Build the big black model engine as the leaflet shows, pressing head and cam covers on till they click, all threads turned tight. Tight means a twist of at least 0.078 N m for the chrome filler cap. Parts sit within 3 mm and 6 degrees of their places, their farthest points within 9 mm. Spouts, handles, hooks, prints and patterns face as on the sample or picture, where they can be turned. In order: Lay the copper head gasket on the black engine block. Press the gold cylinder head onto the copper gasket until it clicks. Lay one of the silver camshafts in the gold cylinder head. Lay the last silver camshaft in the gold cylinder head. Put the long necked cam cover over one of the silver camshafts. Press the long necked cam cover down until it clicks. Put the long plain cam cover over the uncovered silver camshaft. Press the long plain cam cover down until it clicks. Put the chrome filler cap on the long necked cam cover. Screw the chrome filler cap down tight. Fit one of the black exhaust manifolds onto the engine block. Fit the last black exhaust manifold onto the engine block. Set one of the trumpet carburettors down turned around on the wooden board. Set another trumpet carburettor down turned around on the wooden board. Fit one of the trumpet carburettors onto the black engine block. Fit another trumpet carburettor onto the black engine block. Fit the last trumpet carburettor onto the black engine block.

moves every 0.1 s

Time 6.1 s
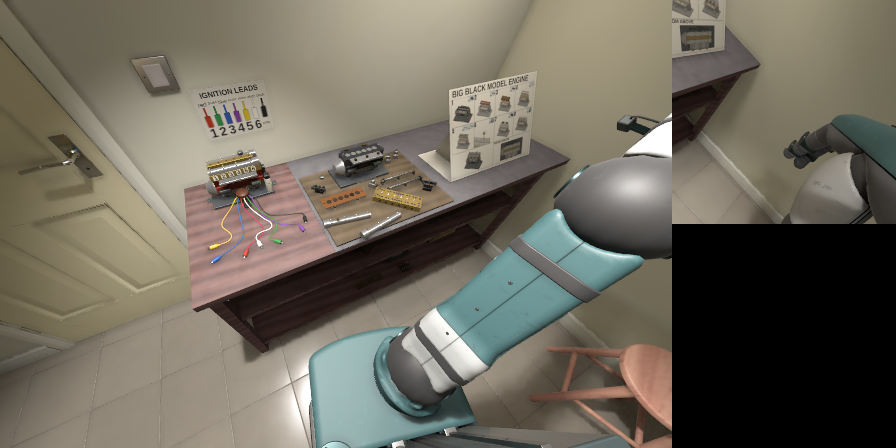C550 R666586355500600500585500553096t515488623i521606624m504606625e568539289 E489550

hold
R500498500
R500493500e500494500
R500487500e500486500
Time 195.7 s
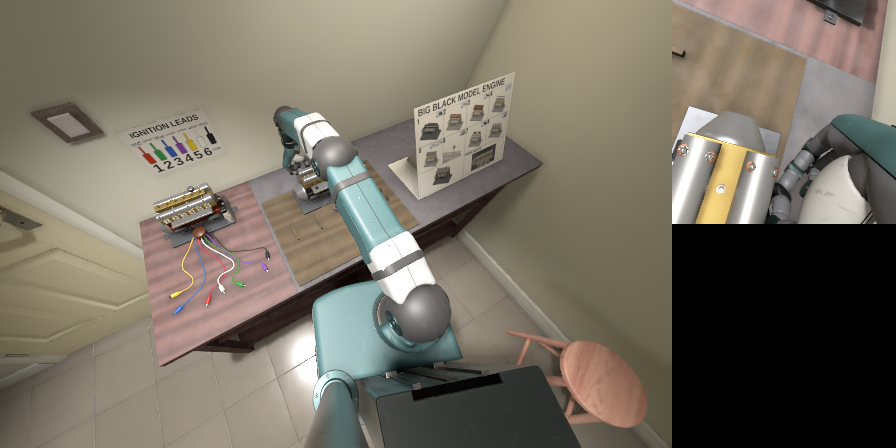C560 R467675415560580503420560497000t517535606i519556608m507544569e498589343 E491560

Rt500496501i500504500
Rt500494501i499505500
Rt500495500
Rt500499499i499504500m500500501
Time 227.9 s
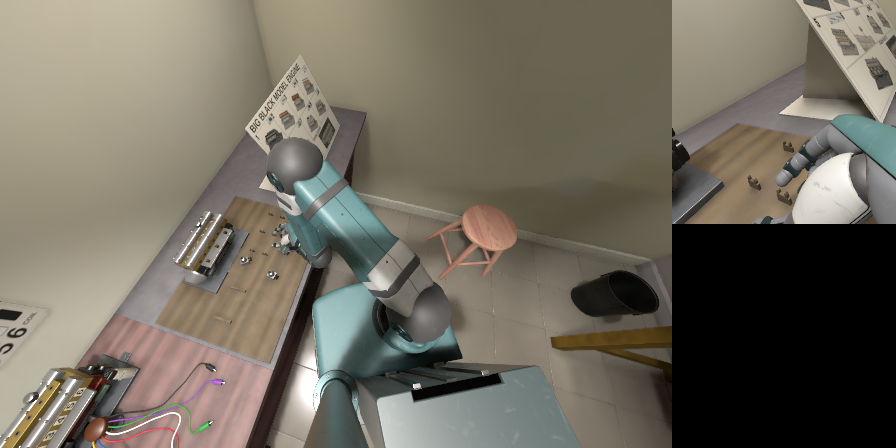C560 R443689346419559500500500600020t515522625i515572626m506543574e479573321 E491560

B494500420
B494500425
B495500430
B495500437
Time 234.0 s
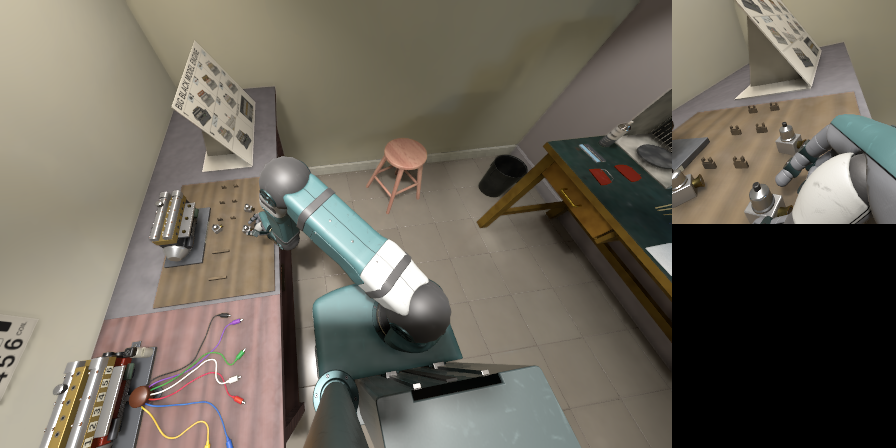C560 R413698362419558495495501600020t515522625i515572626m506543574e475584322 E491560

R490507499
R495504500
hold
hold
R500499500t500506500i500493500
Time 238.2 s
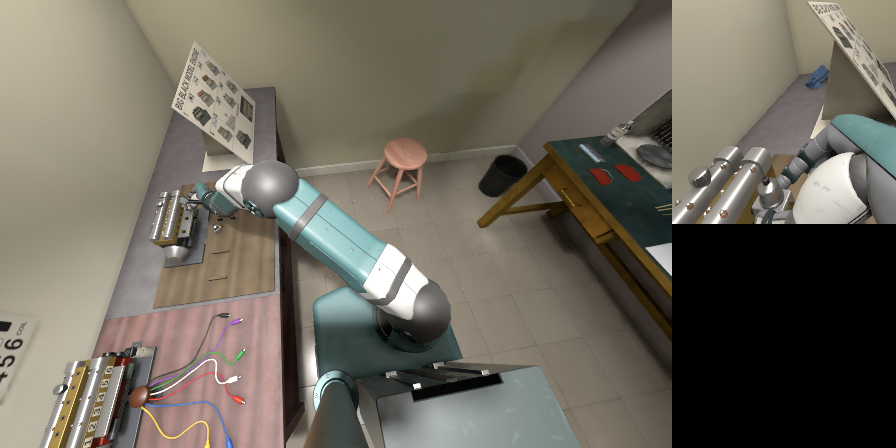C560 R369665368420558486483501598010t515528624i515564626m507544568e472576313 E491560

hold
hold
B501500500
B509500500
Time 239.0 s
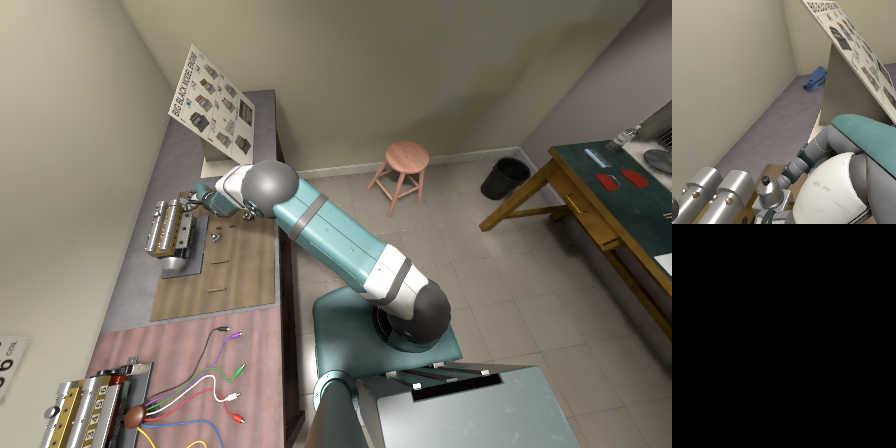C560 R369666367420558485483501598010t515528624i515564626m507544568e472576310 E491560

hold
hold
hold
hold
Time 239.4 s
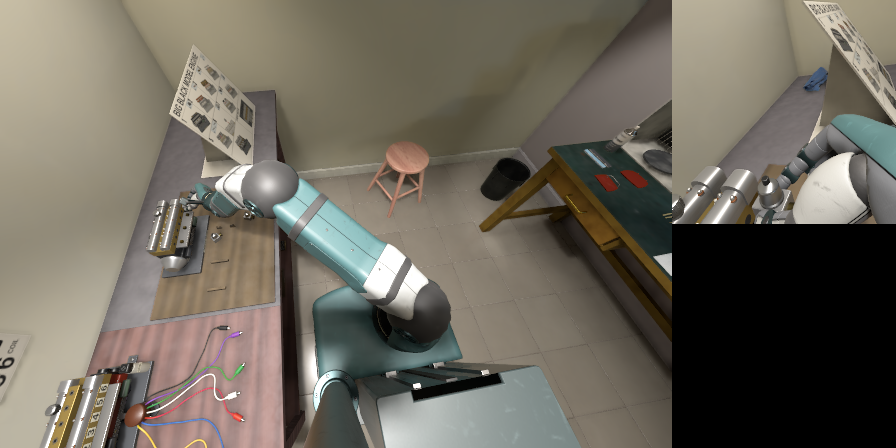C560 R369665367420558485483501598010t515528624i515564626m507544568e472576312 E491560

hold
hold
R496502492500499500500
R492505487500498500500
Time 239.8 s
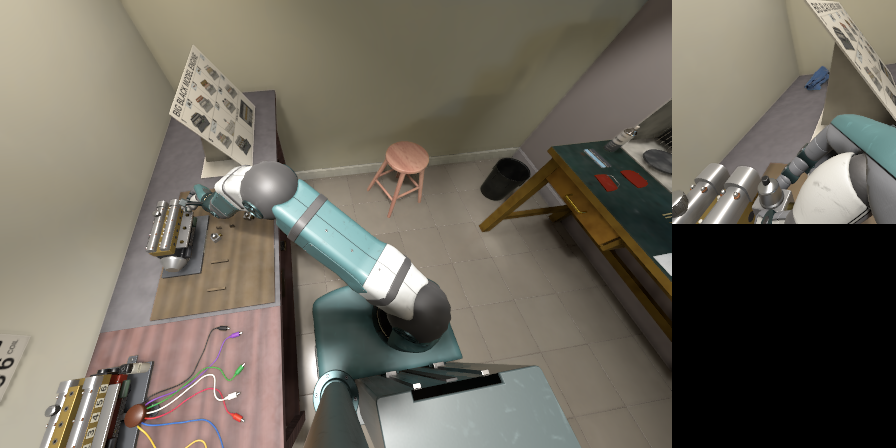C560 R368666365420558484481501598010t515528624i515564626m507544568e471577312 E491560

R491506487500498500500
R493506492500498500500
R497508497
R499508499
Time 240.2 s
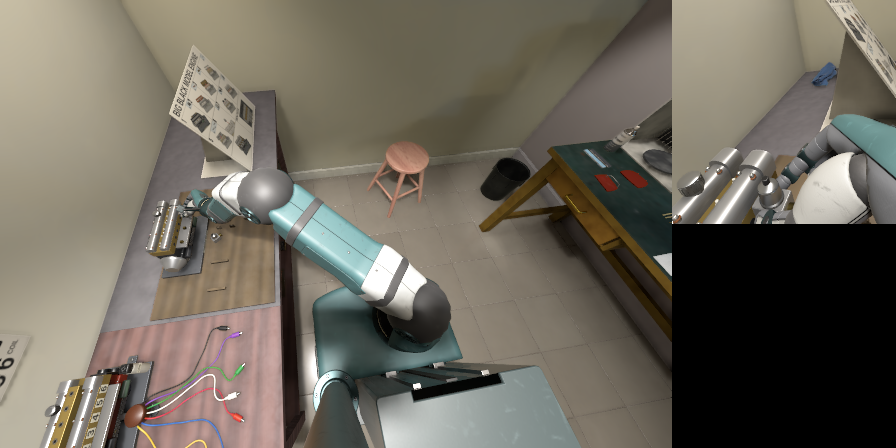C560 R365669362421558483479501598010t515528624i515564626m507544568e469579311 E491560

R500507500
R500506500
R500505500
Rt500503500i501495499
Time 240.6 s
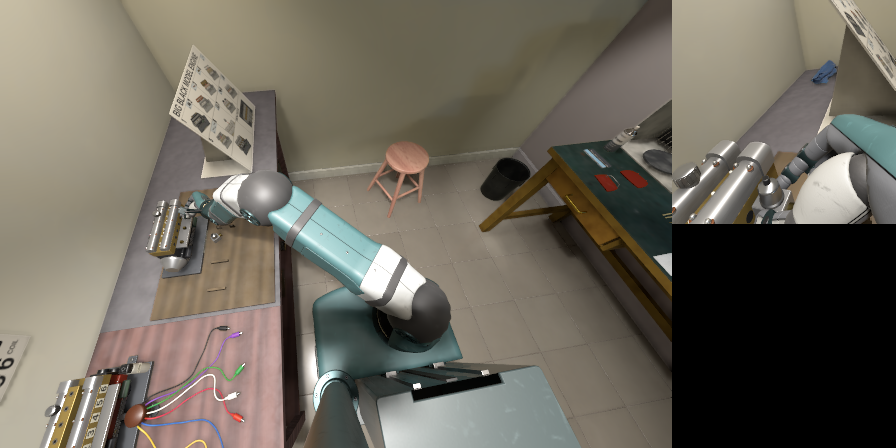C560 R365671362421558483479501598010t515528624i515564626m507544568e469581311 E491560

hold
R501499500
Rt500503499i500496499
Rt500501500i500499500
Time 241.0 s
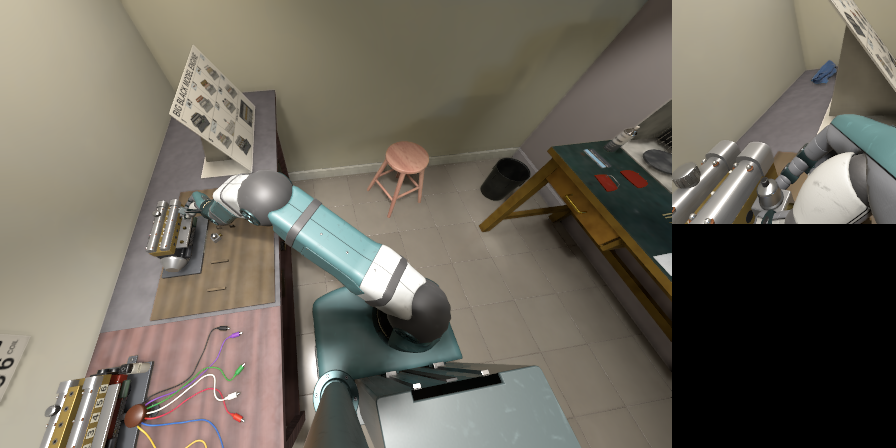C560 R365671362421558483479500598011t515528624i515564626m507544568e469581311 E491560

R501499500500500500500t500499500i500501500
R504497501t500497500i500503500
R509494502500501500500i500503500
R512491502
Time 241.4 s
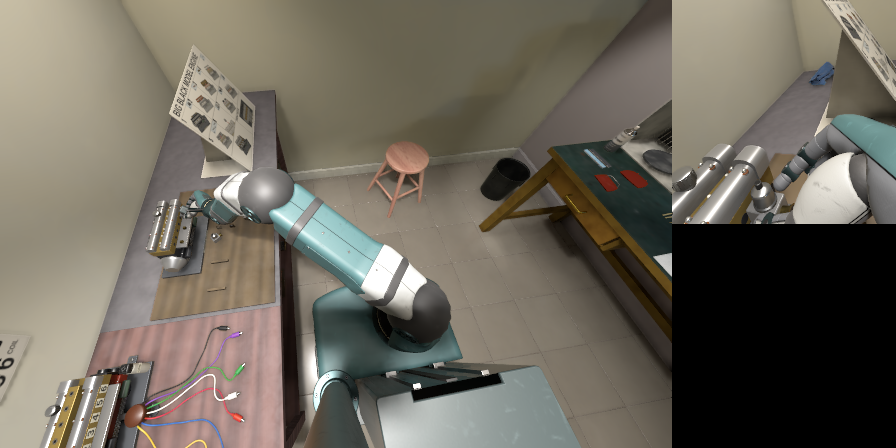C560 R368669363420558484480500598015t515525624i515567626m507544568e470579311 E491560

R514490502500501500500t501500500i500502500m500500502
R514490503500502500500
R513490503t500501500m500501503
R508494502m500500502
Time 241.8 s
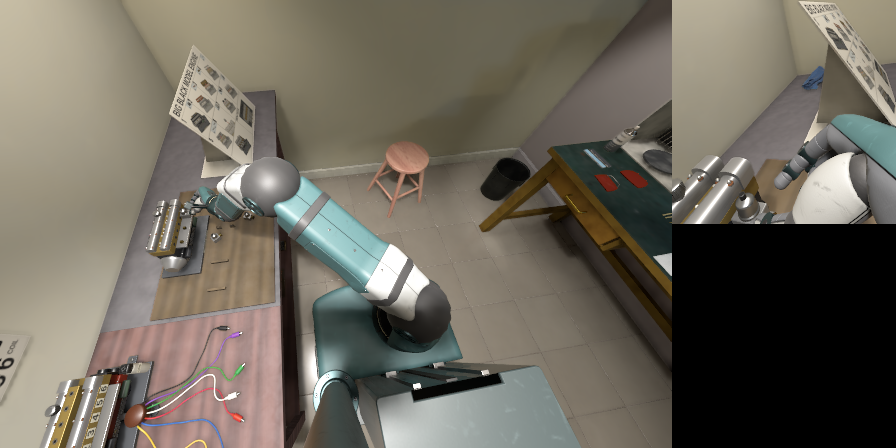C560 R373665364420558485482500598015t515526624i515568626m507544571e473574311 E491560

R503497500m500500502
Rm499500502
Rm499500502
Rm500500502
hold
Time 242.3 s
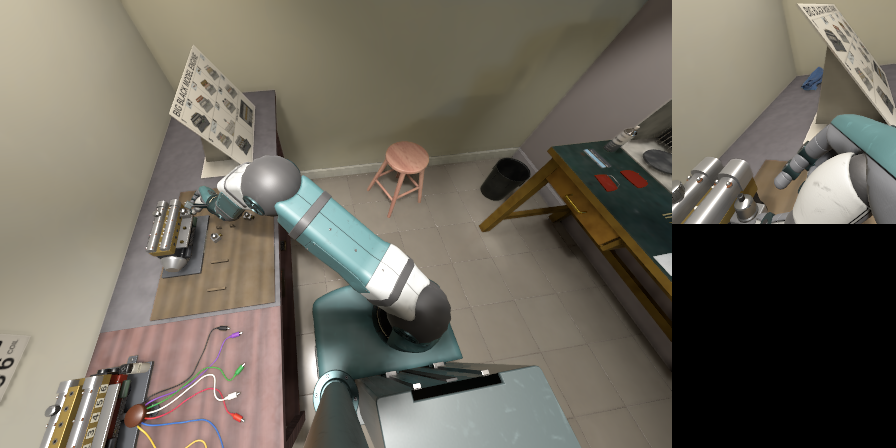C560 R373665364420558485482500598015t515526624i516568626m506544573e473573311 E491560

R504503505500501500500t500496500i500504500m500500501
R511509513500503500500
R521515523500505501500
R531521532500507501500
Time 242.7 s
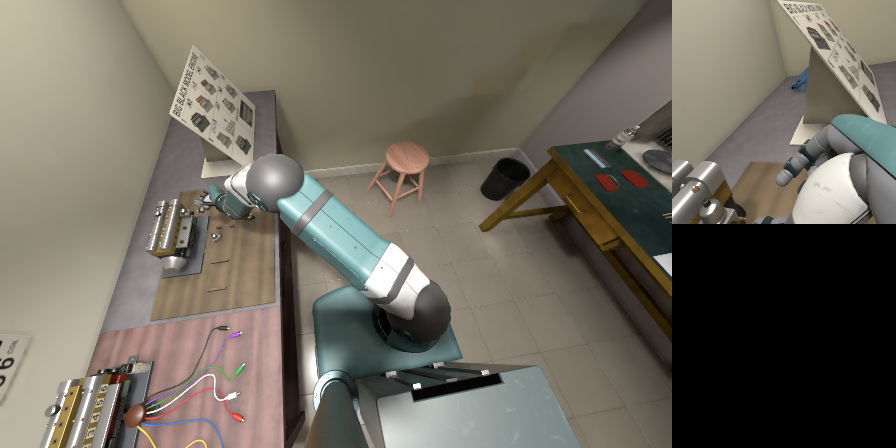C560 R379669371419558489487500599021t515522624i516572626m506544574e474574314 E491560

R537525537500508501500
R540527539500509501500
R542527538500509501500
R543527537500509501500
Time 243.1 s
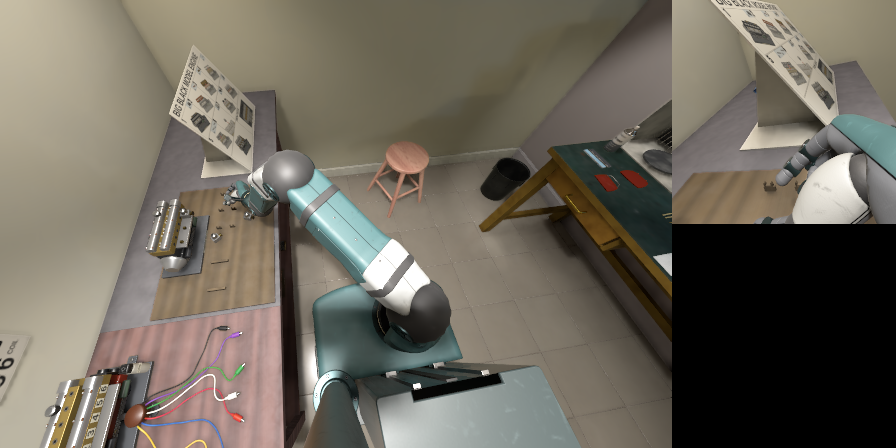C560 R395681387418557500500500600021t515522624i516572626m506544574e478580323 E491560

R544527535500509501500
R544526533500509500500
R539523528500508500500
R531517521501506500500
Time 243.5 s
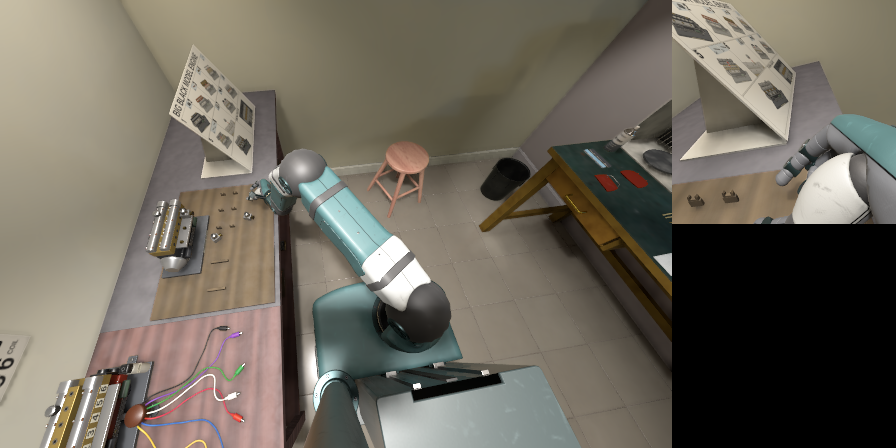C560 R412691399418556509511500599021t515522624i516572626m506544574e482587331 E491560

R520511513501504500500
R509505506
hold
hold
hold
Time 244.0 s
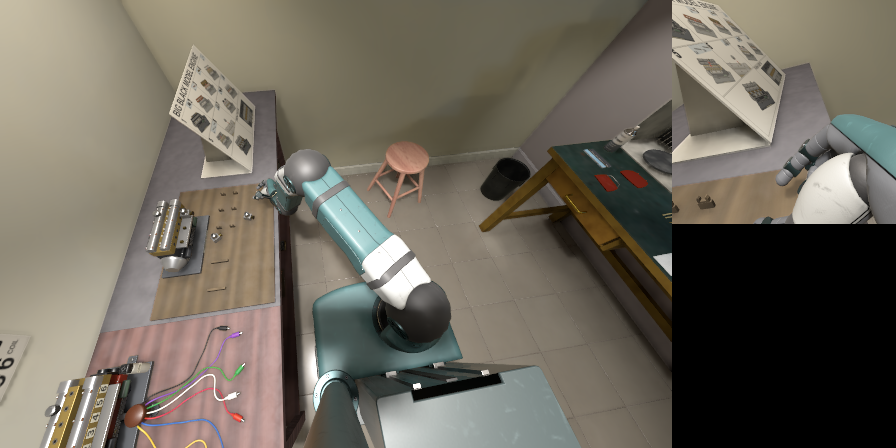C560 R415693402418556511513500599021t515522624i516572626m506544574e484590334 E491560

B496500500
B484500500
B467500500
B454500500
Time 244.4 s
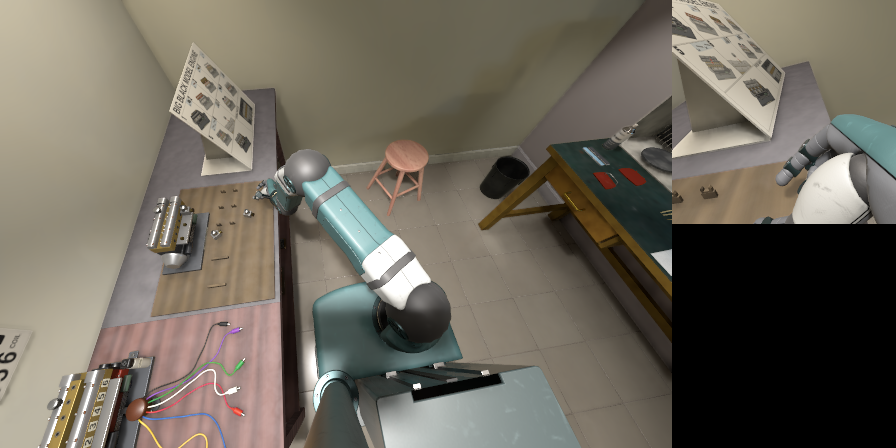C560 R415693401418556511513500599021t515522624i516572626m506544574e485589332 E491560

B449500500
B454500500
B466500500
B483500500
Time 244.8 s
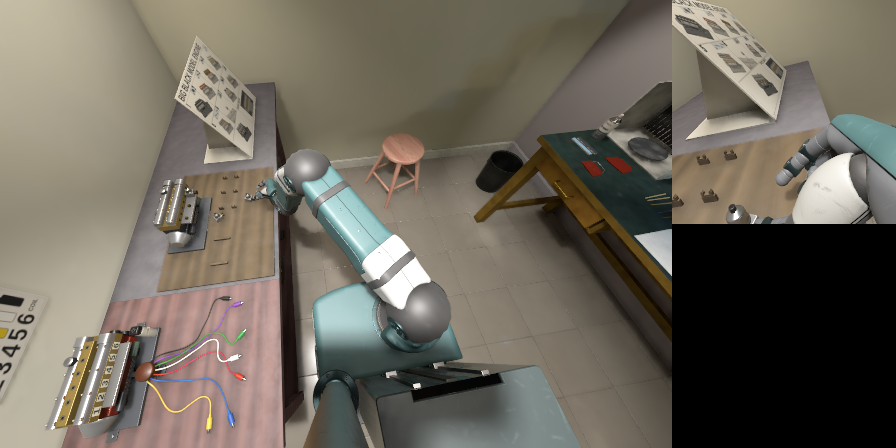C559 R415692402418556511513499599021t515522624i516572626m506544574e484589335 E491560

hold
hold
hold
hold
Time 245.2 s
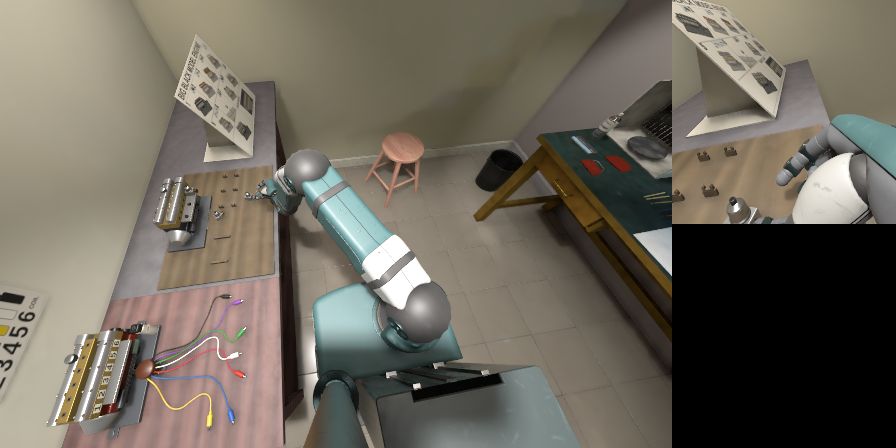C560 R415693402418556511513500599021t515522624i516572626m506544574e484589333 E491560

hold
hold
R492506501500499500500
R484511501499499501500
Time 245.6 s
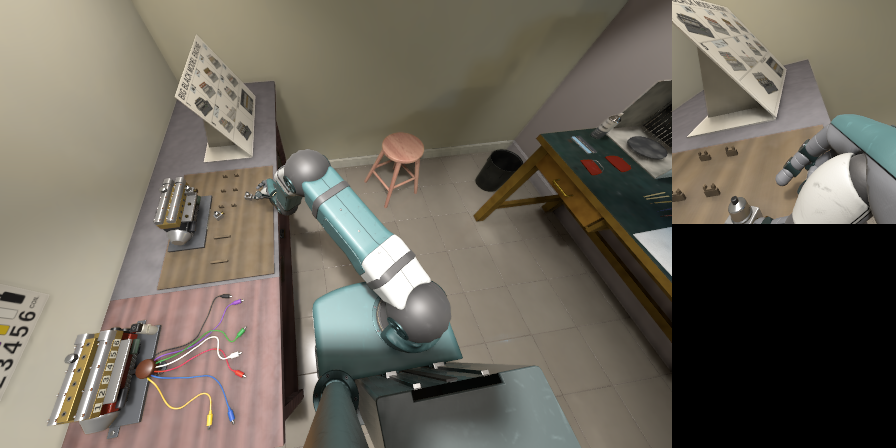C560 R414693402418556511513500599021t515522624i516572626m506544574e484591334 E491560

R480514502499498501500
R481512503
R486510502500498500500
R490507500
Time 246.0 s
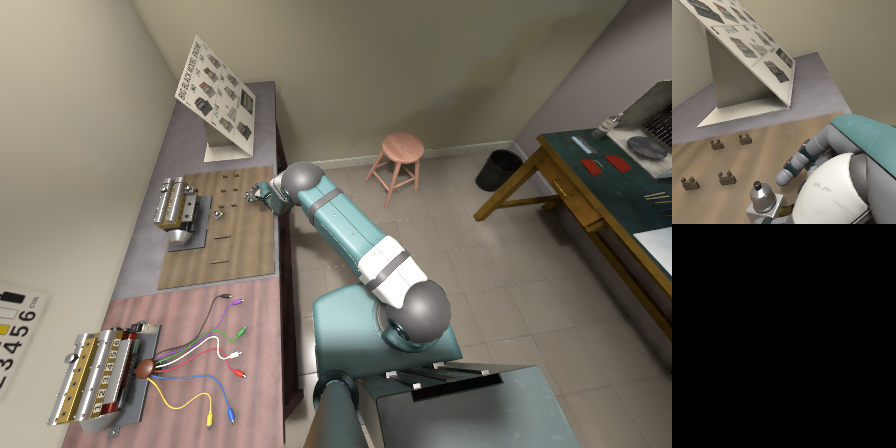C560 R406699403417556509511501599021t515522624i516572626m506544574e481598333 E491560

hold
R499501501
hold
Rt500506500i499494500
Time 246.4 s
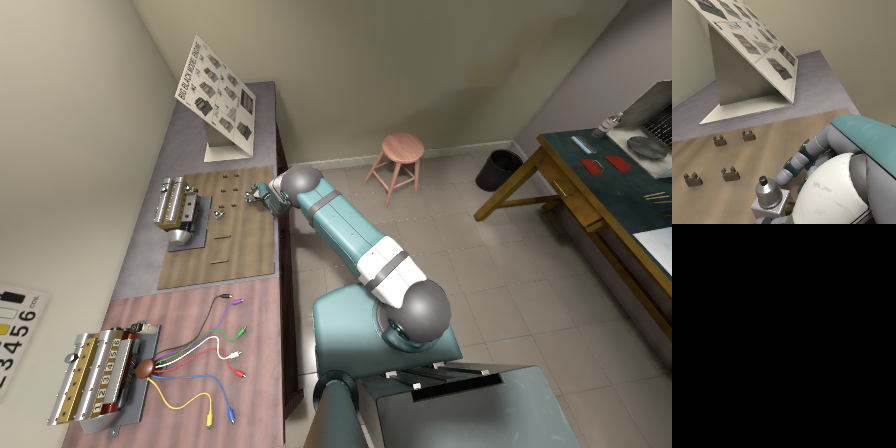C560 R405700403417556508510501599021t515522624i516572626m506544574e480600333 E491560

hold
Ri500493500
Rt500505500i500493500
Rt500504500i501493500
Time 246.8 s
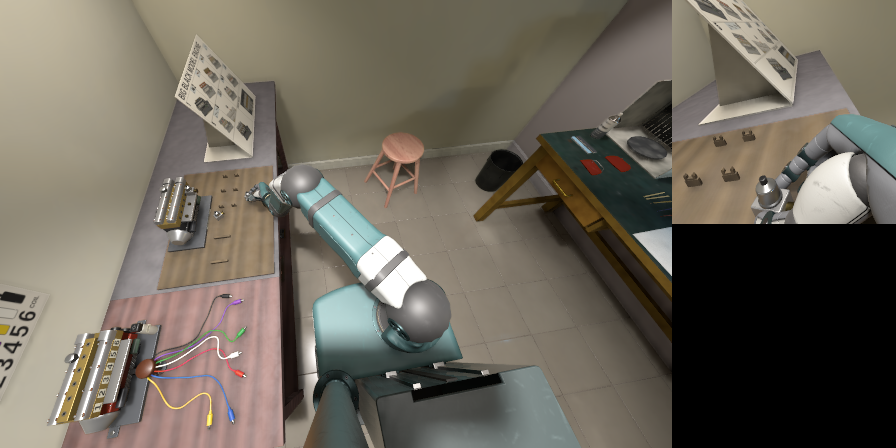C560 R405700403417556508510501599012t515528624i515565626m506544574e480600333 E491560

Rt500499500i500497499
Rt501503499i501495498m500500499
Rt500504498m500500497
Rt500507499i500495499
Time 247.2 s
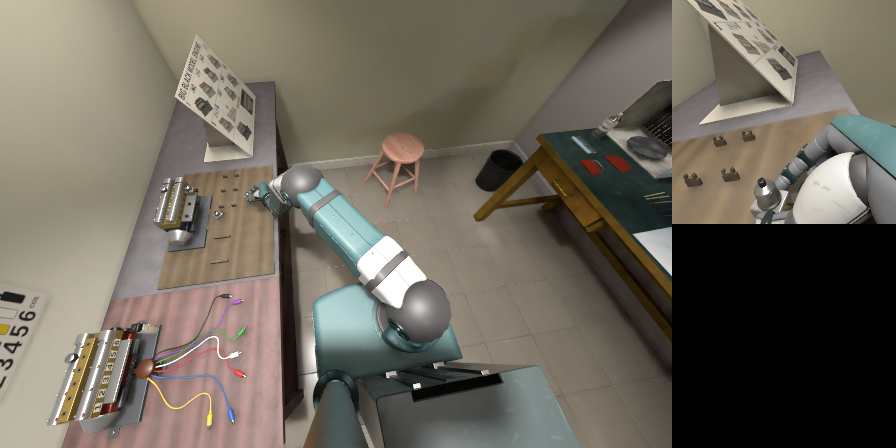C560 R405700403417556508510501599011t515527624i516563625m506544573e480600333 E491560

Rt500506499m500500497
Rm500500497
Ri501495499
hold
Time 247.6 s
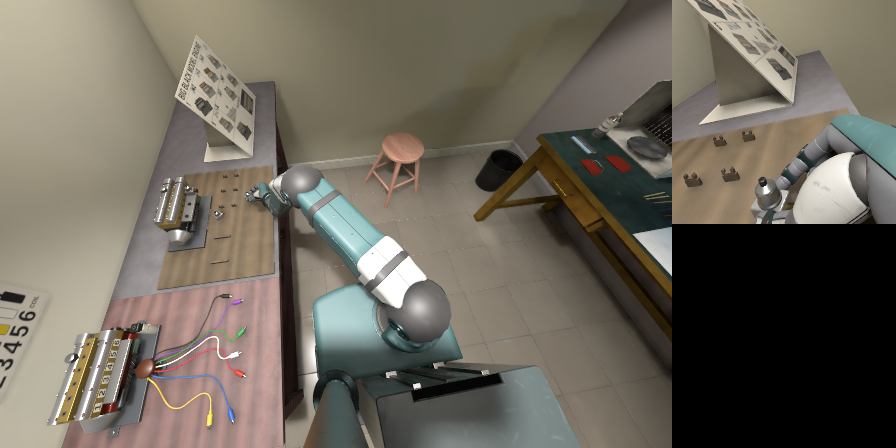C560 R405700403417556508510501599011t515528624i515563626m506544569e480600333 E491560

R500497500
R500493500
R499486499
R497478498
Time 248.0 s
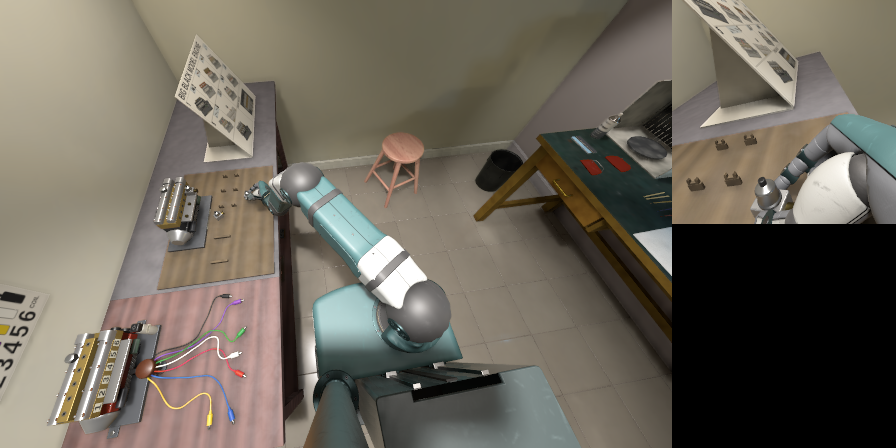C560 R405697403417555508510501599011t515528624i515563626m506544569e481597333 E491560

R490468494500498500500
R479458489500496500500
R469453484500495500500
R463453479500494500500
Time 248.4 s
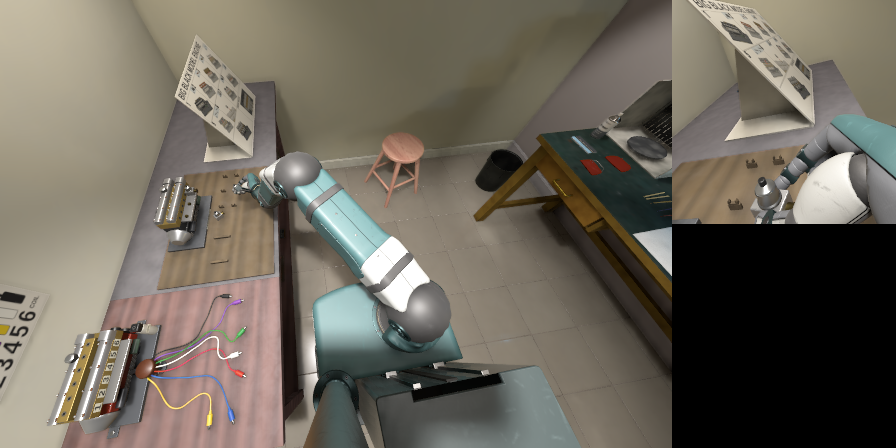C560 R397681399417555505506501600011t515528624i515563626m506544569e480586328 E491560

R459458475500493499500
R455464471500492499500
R452474467500491500500
R451485464501491500500
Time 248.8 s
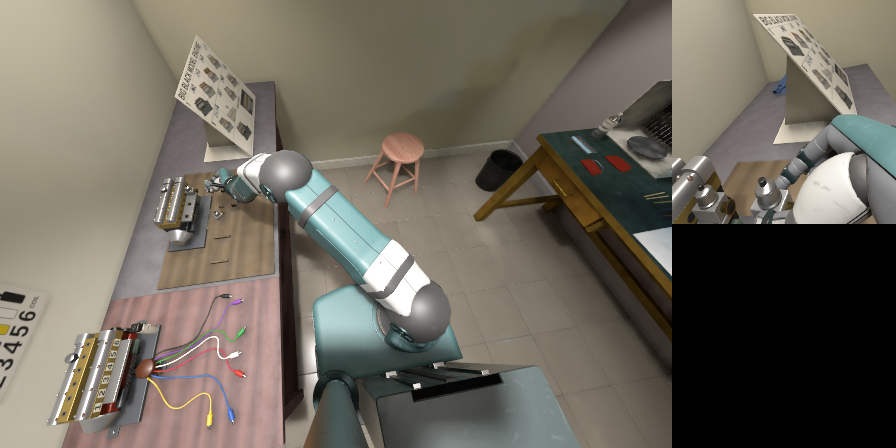C560 R379666387417556495495500600011t515528624i515563626m506544569e476579320 E491560

R456494467500492500500
R467500473500494500500
R480502483500496501500
R492501492
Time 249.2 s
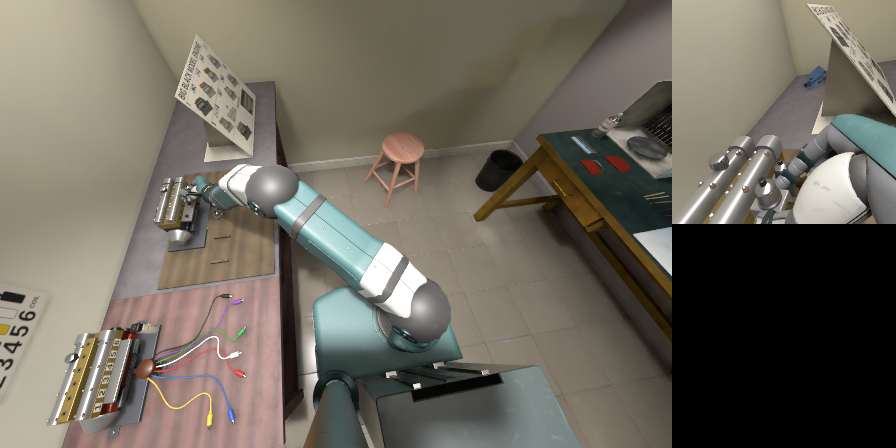C560 R365665376418556488486500599011t515528624i515563626m506544569e471582316 E491560

R498500497
hold
hold
R504497490499499500500
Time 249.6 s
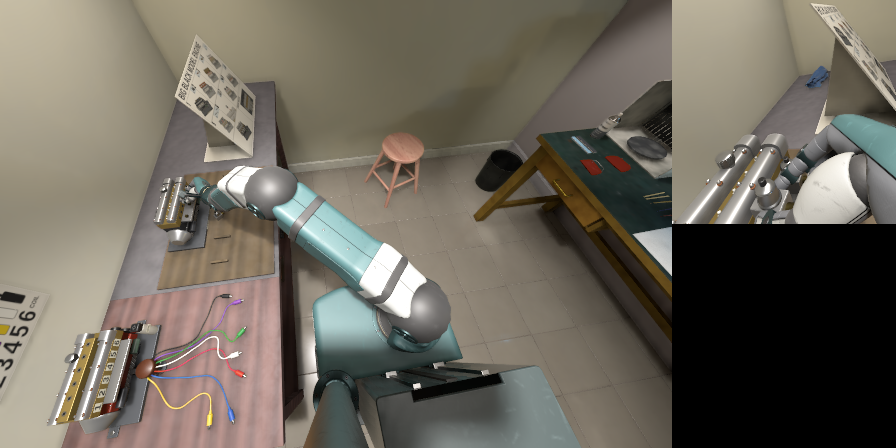C560 R365665375418556488485500599011t515528624i515563626m506544569e471583315 E491560

R508494479498499500500
R510492475498499500500
R510493478499499500500
R505496486499499500500
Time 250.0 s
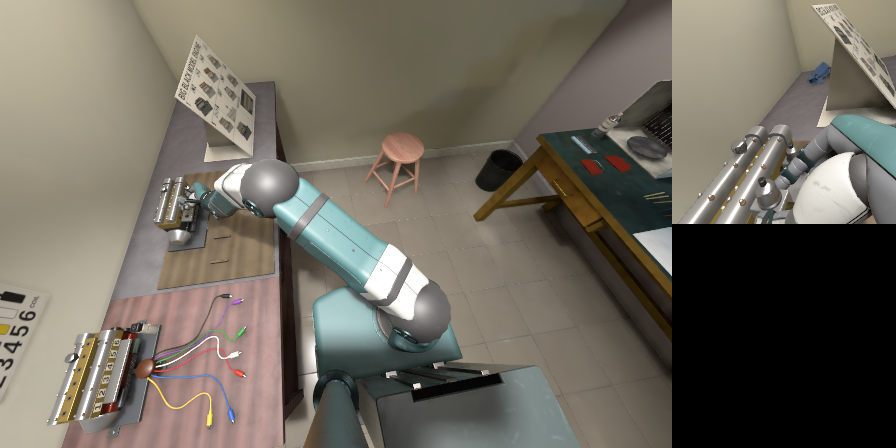C560 R369662366418555485484502599011t515528624i515563626m506544569e472575312 E491560

R501499494
hold
hold
Rt501505499m500500499
hold
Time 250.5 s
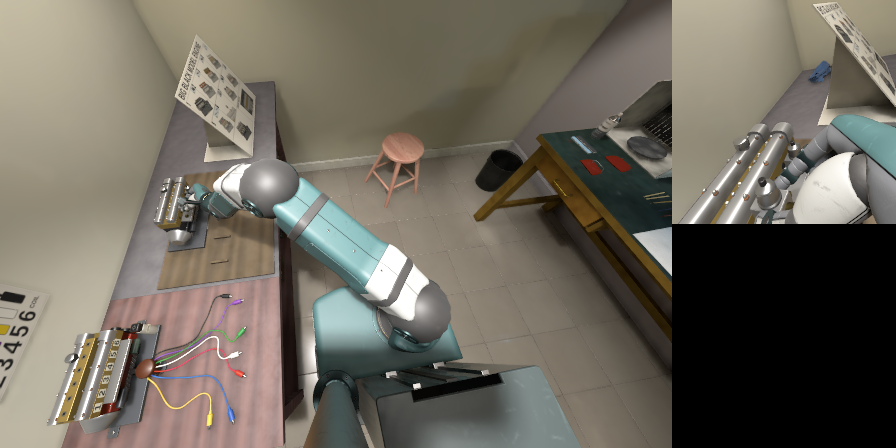C560 R369662365418555485483503599011t515528624i515563626m506544569e472574311 E491560

hold
hold
R500499500
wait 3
B504500500
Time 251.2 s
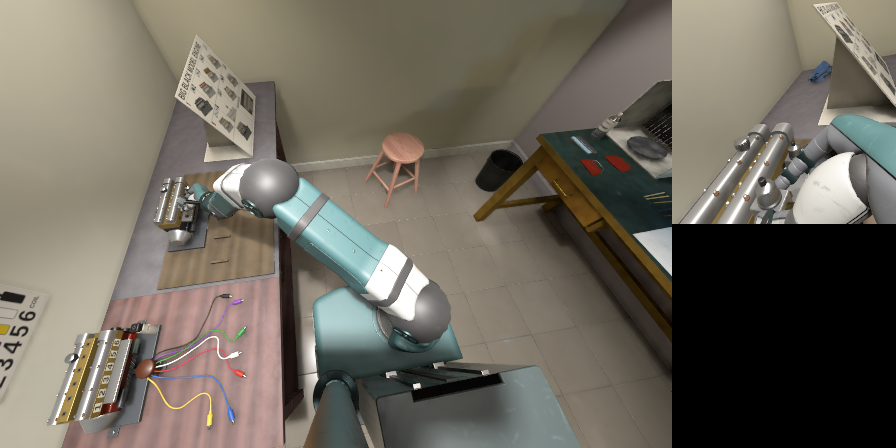C560 R368662365418555485483503599011t515528624i515563626m506544568e472574311 E491560

B516500500
B530500500
B536500500
B530500500
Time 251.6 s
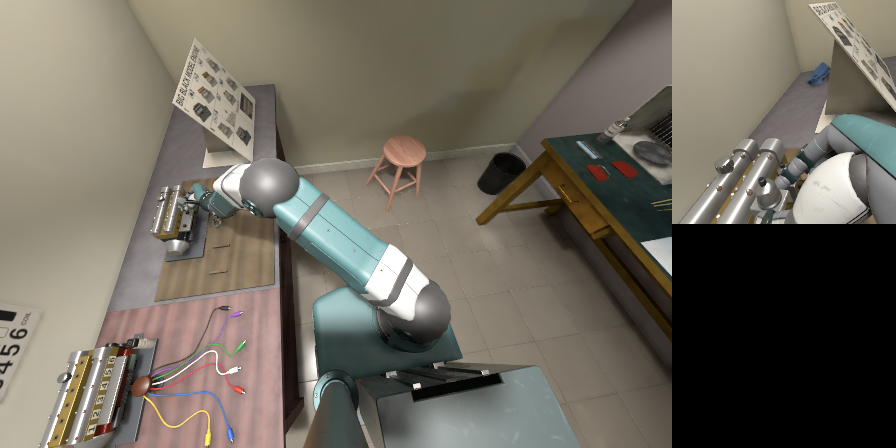C560 R369662364418555485483503599011t515528624i515563626m506544568e473574308 E491560

B515500500
hold
R501498497
hold
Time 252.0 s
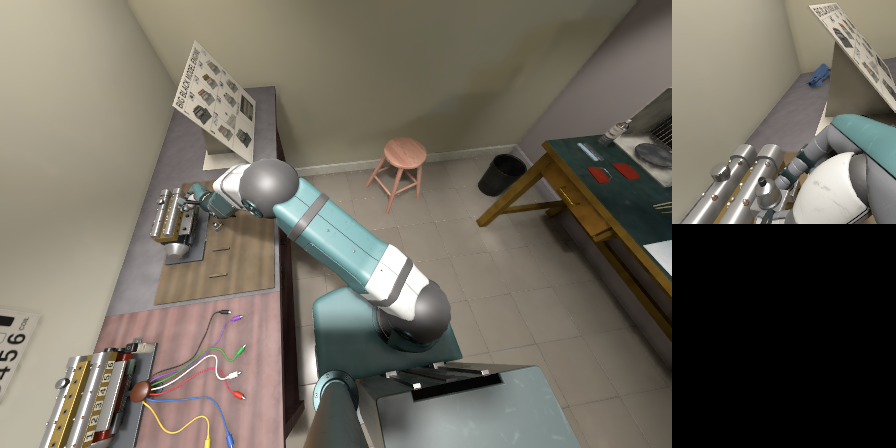C560 R368662365418555485483503599011t515528624i515563626m506544568e472574312 E491560

hold
hold
hold
R497507495500499500500
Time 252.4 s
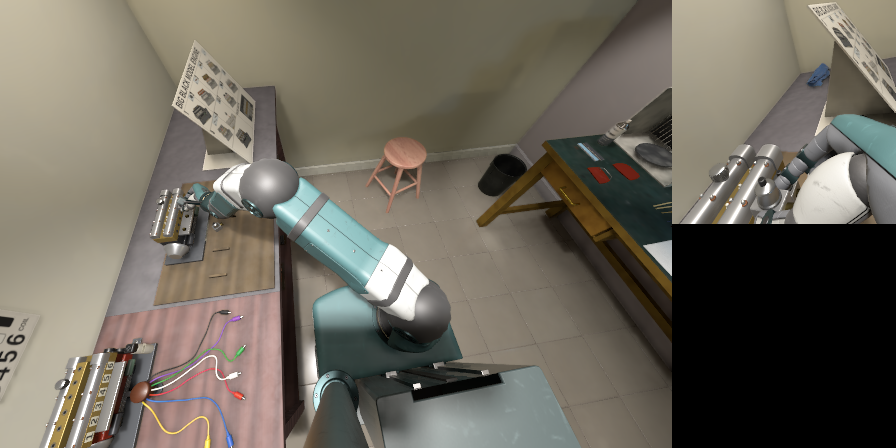C560 R368662365418555485483503599011t515528624i515563626m506544568e472574311 E491560

R494514491501498500500
R493515492
R495511495500499500500
R498509498
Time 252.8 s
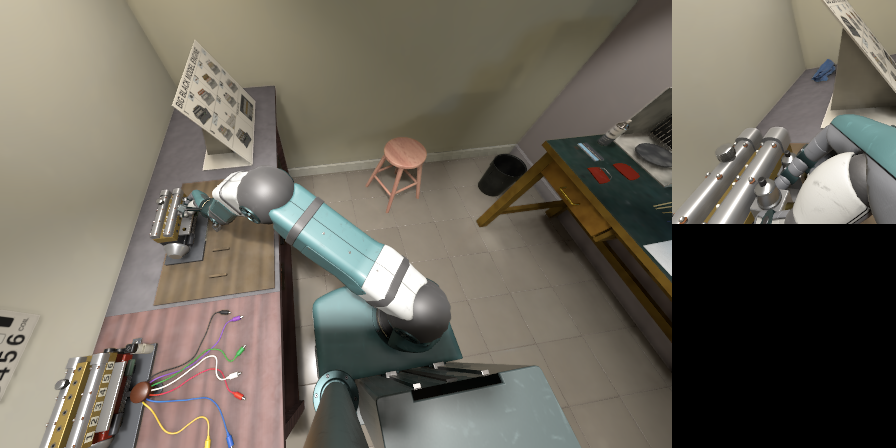C560 R366668362418555483481502598011t515528624i515563626m506544568e470578311 E491560

R499508499
R500507500
R500507500
hold
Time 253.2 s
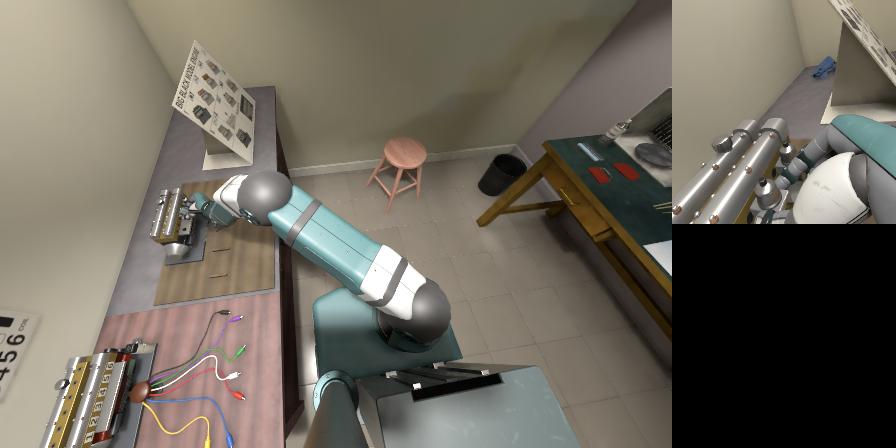C560 R366671362418555483481502598011t515528624i516563626m506544568e469580311 E491560

hold
hold
Rt501504499i500496499
Rt500501500i500499500
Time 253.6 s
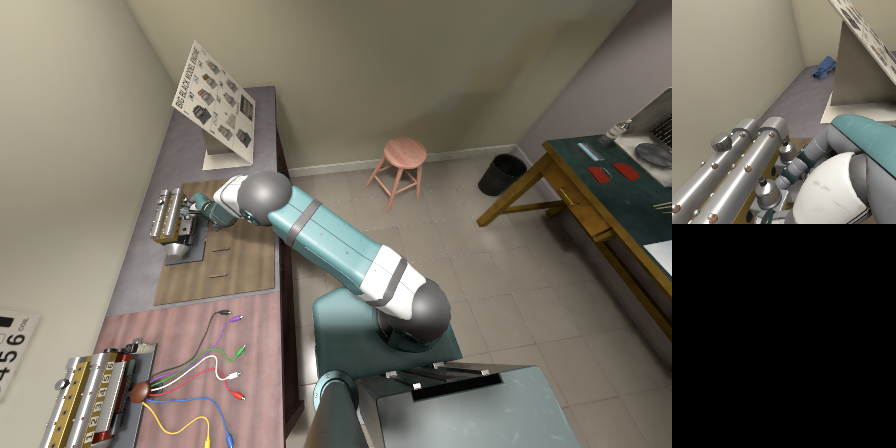C560 R366671362418555483481502598011t515528624i515563626m506544568e469581311 E491560

Rt500499500i500501500
Rt500497500i500503500
Rt500496500i500504500
hold
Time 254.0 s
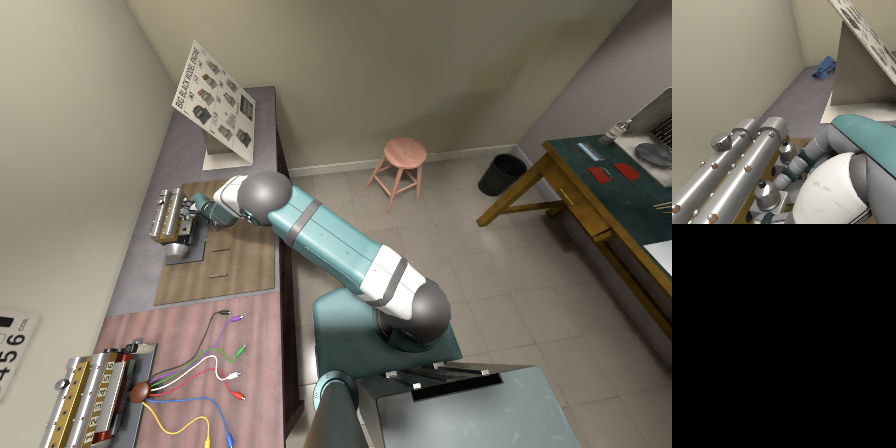C560 R366671362418555483481502598016t515525625i515567626m506544568e469581311 E491560

Rt500500499i500503500m500500502
Rt500501500
R501500500i500500499m500501503
R504497500t500501500m500500502
R509494501500501500500m500500502
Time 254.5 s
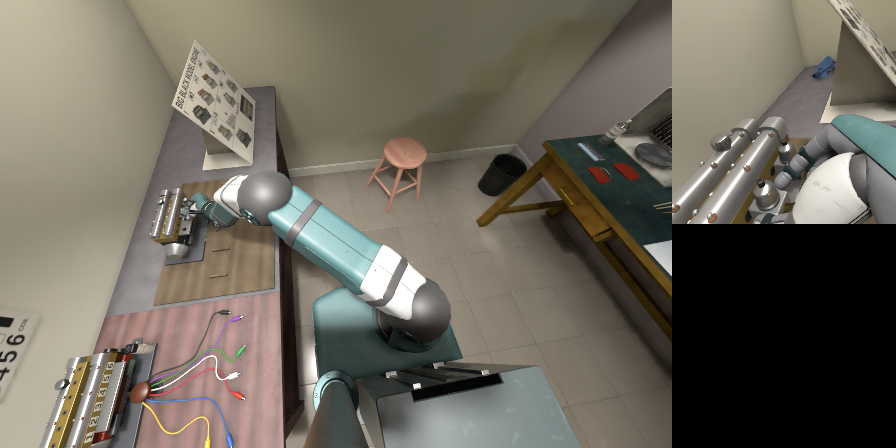C560 R366671362418555483481502598016t515525624i516568625m506544571e469580311 E491560

R513491503m500500502
R514490503500501500500m500500502
R514490503500501500500m500500502
R513491503500501500500
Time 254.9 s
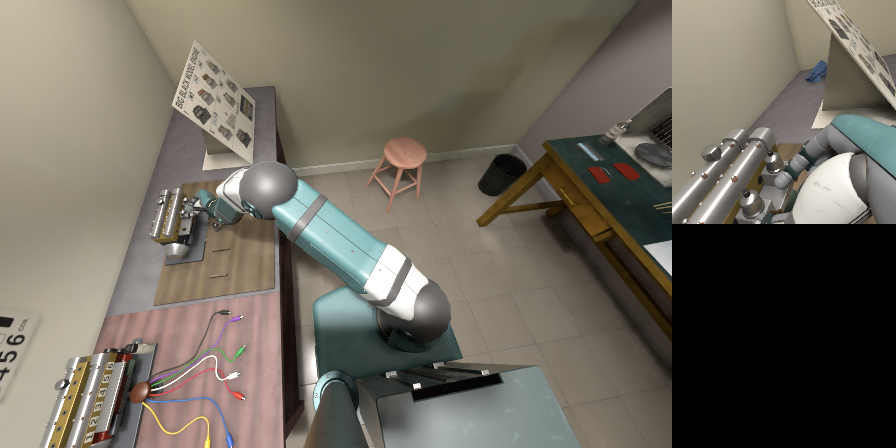C560 R372667363418555485483502599015t515526624i516568625m506544573e472575311 E491560

R509495502500501500500
Rm500500501
hold
hold
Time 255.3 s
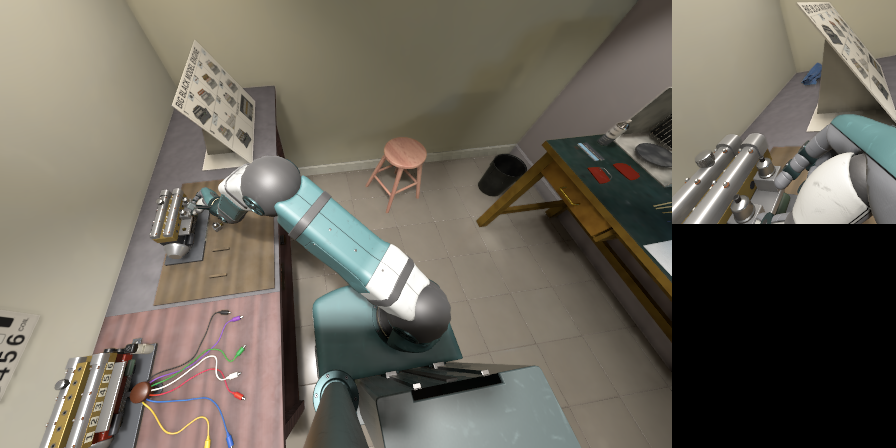C560 R374665363418555486484502599015t515526624i516568625m506544574e473573311 E491560

hold
R507499496503497495500t500496500i500504500
R515498493507494489500
R523497490510490483500
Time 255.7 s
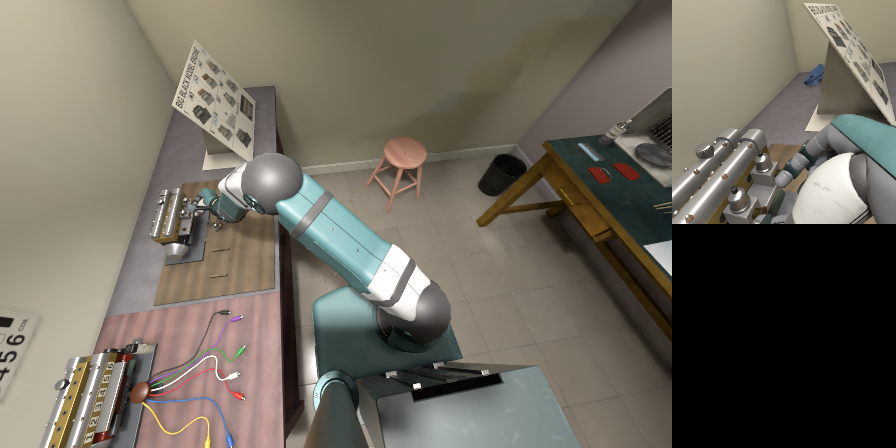C560 R377665362423562485480499598019t515523624i516571625m506544574e475570311 E491560

R527499488512487478500
R523504490513484476500
R515511495513482475500
R502520502512481476500
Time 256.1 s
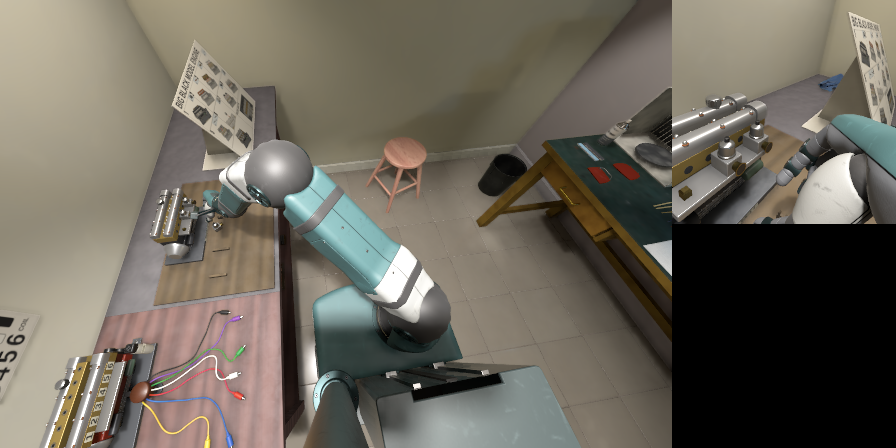C560 R387668358450586485458491590021t515522624i516572625m506544574e478563309 E491560

R491526508511479477500
R483532512510479479500
R480533515509480481500
R483528513506484486500
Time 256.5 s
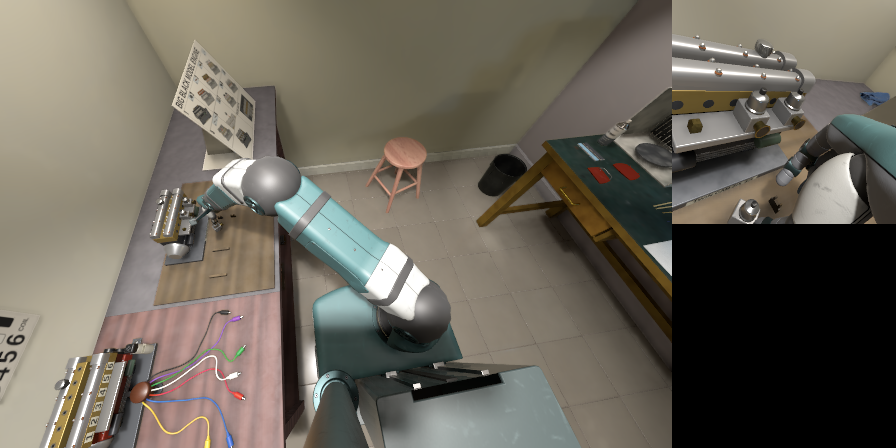C560 R383681363483598489432496573021t515522624i516572625m506544574e472576313 E491560

R488520509504489490500
R494509505502494496500
R498502502501498499500
hold
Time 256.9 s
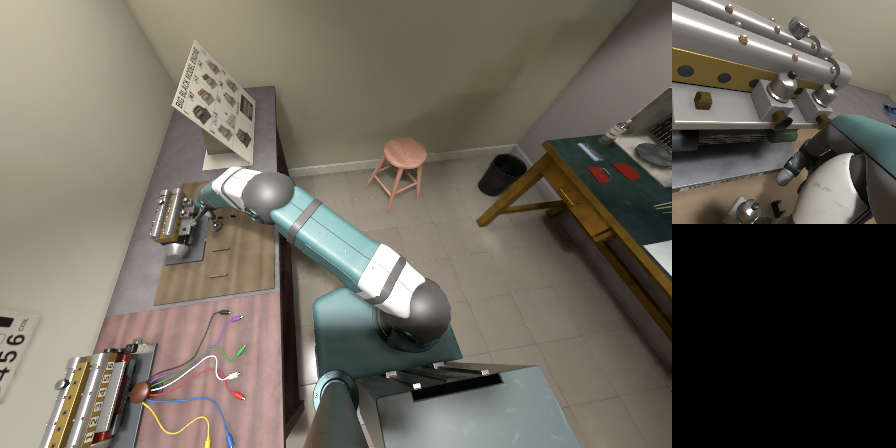C560 R380686366494599492424500565021t515522624i516572625m506544574e469585314 E491560

hold
R499511499501499500500
R498521498501498500500
R498525497
